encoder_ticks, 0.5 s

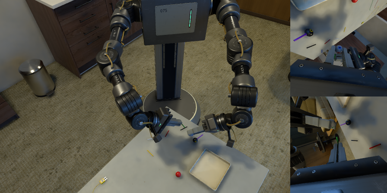R joints 82 16 -86 44 -65 49 -70, 643 -57 111, -17 83 -52, 18 -49 -85, 2. L joints 85 -1 -104 21 -49 63 -26, 695 -8 108, -9 -83 -55, 38 -54 75, 22. Torso joints 673. Camera 1158 -176 868, -67 -2 -74, 5 100 -7
2986,2226,1072,2549,1306,2604,1255,2,3019,2038,867,2283,1491,2764,1755,22,673

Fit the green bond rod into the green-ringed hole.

3018,2194,972,2503,1328,2696,1198,0,3021,2004,703,2235,1683,2914,1915,0,673
